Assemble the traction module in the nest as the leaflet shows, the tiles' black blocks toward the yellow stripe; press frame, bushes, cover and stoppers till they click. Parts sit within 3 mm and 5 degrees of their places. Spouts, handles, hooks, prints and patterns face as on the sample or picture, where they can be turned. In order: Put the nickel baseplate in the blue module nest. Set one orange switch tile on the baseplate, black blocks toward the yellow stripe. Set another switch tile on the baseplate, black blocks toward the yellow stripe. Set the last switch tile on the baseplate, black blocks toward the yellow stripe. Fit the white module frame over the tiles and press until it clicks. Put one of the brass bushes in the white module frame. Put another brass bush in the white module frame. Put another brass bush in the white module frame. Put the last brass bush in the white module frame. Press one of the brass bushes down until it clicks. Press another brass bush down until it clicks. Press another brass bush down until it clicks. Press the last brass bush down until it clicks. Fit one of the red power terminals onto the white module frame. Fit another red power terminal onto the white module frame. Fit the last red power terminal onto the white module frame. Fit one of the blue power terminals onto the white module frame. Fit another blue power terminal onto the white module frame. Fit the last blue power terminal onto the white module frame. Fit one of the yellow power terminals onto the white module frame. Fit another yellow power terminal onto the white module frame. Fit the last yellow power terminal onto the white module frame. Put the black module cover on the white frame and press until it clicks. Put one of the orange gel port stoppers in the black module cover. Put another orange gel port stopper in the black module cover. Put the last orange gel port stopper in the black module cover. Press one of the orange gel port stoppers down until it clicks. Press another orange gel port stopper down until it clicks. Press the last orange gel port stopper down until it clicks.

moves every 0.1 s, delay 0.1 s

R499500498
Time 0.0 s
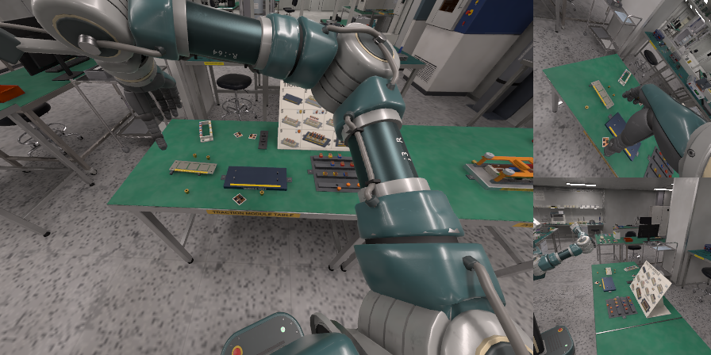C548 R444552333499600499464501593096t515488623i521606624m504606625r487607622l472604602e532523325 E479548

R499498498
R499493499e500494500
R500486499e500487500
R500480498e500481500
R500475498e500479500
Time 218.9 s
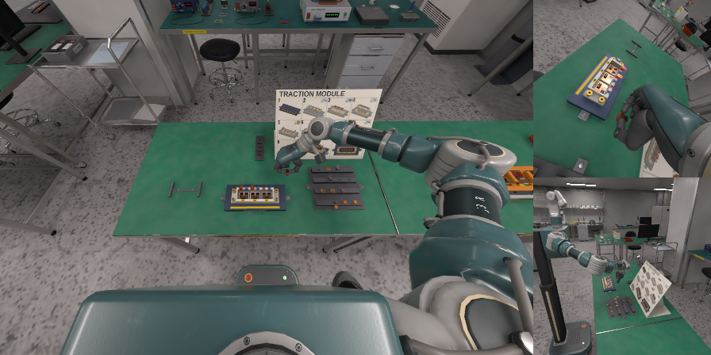C560 R516648339505599487400506501003t518533606i518559608m507544566r490542559l478540553e593572297 E500560

R468500486
R470501486
R471502487
R473504488e487502509
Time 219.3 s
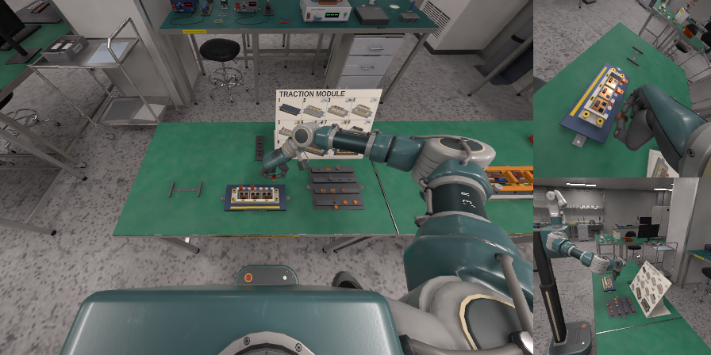C560 R505649334505599487400506501003t518533606i518559608m507544566r490542559l478540553e590573299 E500560

R475508489
R479512490
R487516494
R495517497
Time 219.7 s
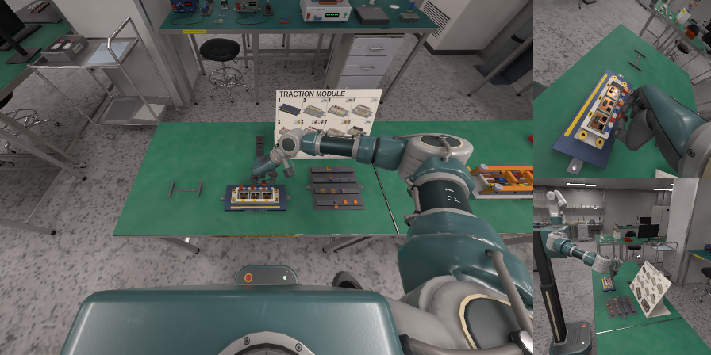C560 R496653330505599486400505501003t518533606i518559608m507544566r490542559l478540553e584575303 E500560

R498511499
R499504499
hold
hold
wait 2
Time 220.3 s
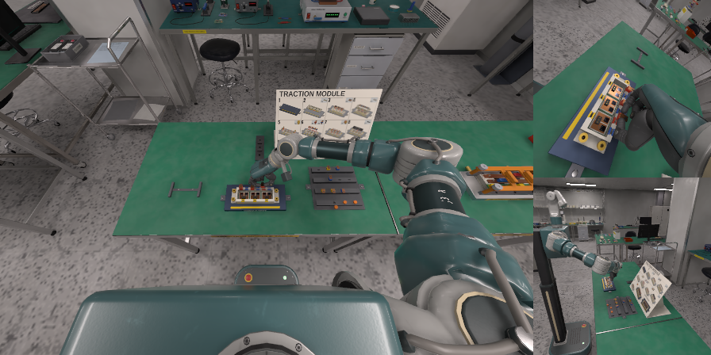C560 R495656330505599486400505501003t518533606i518559608m507544566r490542559l478540553e583578303 E500560

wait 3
R501501499500501500500
R503503499500502500500
R503505499500502499500
R500506499
R498507499
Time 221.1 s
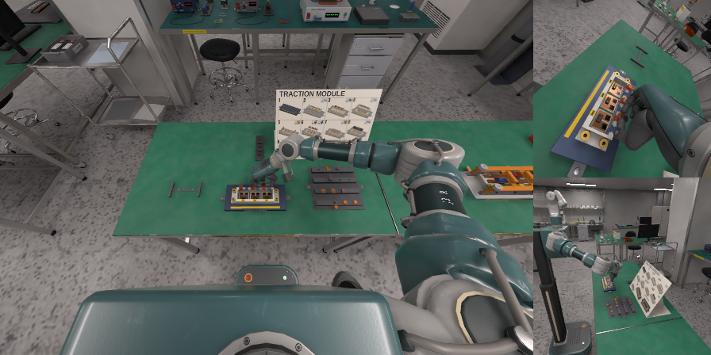C560 R496658330505599486400506503003t518533606i518559608m507544566r490542559l478540553e583578302 E500560

R499507499
R499504499
hold
R499500499
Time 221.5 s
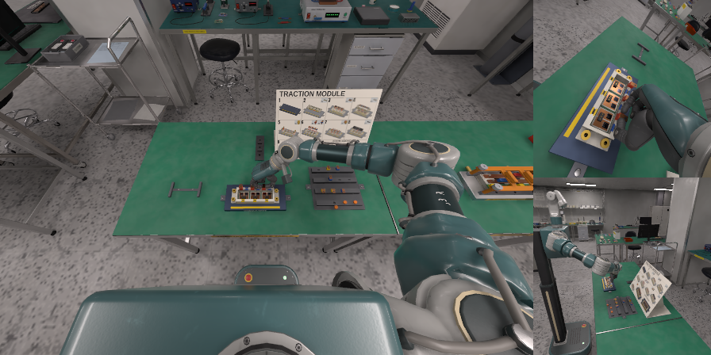C560 R496660330506599486400506503003t518533606i518559608m507544566r490542559l478540553e583580302 E500560

hold
hold
hold
Rt500501499i500498499
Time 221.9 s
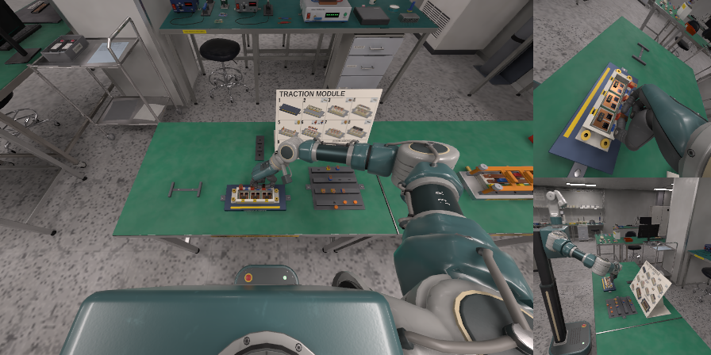C560 R496660330506599486400506503003t518533606i518559608m507544566r490542559l478540553e583580302 E500560

Rt499500500i500499500
Rt500499500i500501500
Rt500498500i500502500
Rt500497500i499503500
Ri499504500m500500504r500499503l500499502
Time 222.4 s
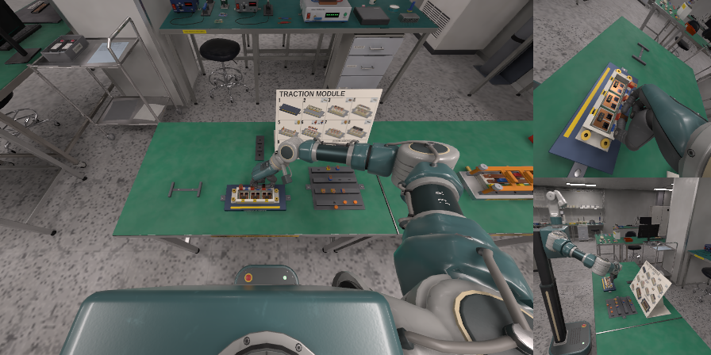C560 R496660330506599486400506503005t517532606i518560608m507544566r490542559l478540553e583580302 E500560

Rm500500506r500498503l500499504
Rm500500506r500498503
Rr500499503l501500503
hold
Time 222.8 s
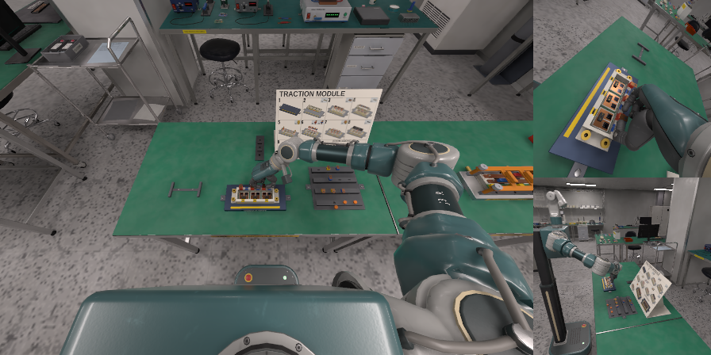C560 R496660330506599486400506503009t517530606i518563608m507544572r490540562l478539557e583580302 E500560

Rm499500501r500500502
Rl500500501
Rm500500501r500501501
Rr500501501
R499494499
R499485499
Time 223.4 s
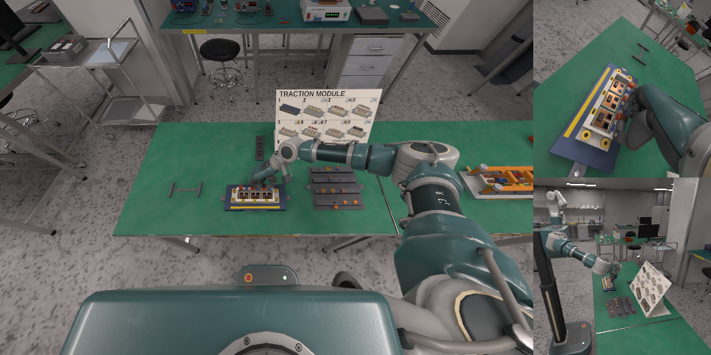C560 R496660330506599486400506503009t517530606i518564608m506544574r490540565l478539559e583580302 E500560

R502478499501503500500e509486500
R506478498501507500500e514484497
R510482498500511500500e517486493
R512488498499514500500e518490490
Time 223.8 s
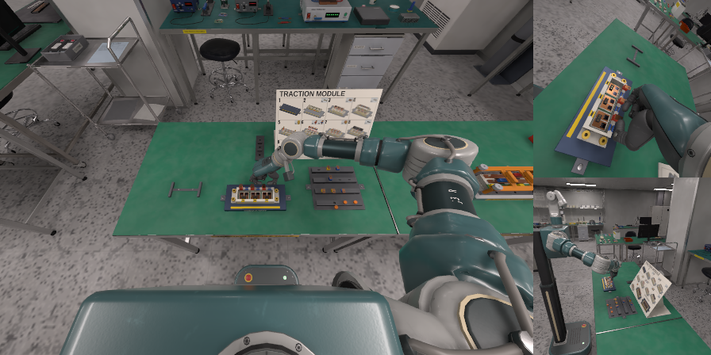C560 R498652330505599487401506509009t517530606i518564608m506544574r490540566l478539559e586575302 E500560

R514494498500516500500e518492489
R514496498500517500500e518493488
R515497499500517500500e518493487
R515497499500518500500
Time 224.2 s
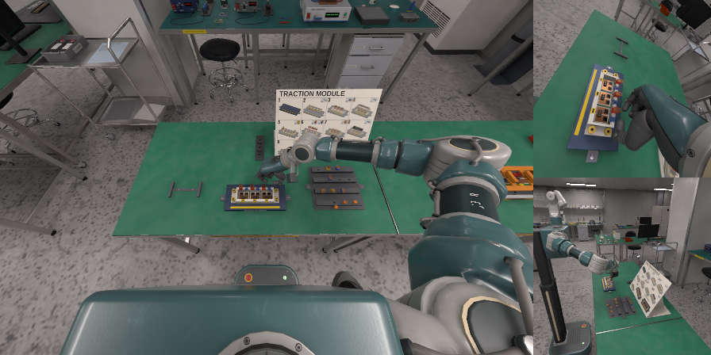C560 R504649330501599486405506532009t517530606i518564608m506544574r490540566l478539559e593571297 E500560

R515498498500518500500
R515498497500518500500
R516499498500519500500
R517499498500520500500
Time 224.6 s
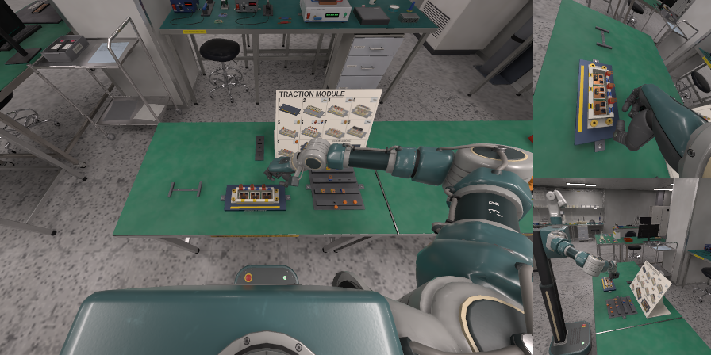C560 R511649330497599486418506557009t517530606i518564608m506544574r490540566l478539559e601570290 E500560

R517500498500520500500
R517500498500519500500
R517500498500520500500
R517499498500520500500
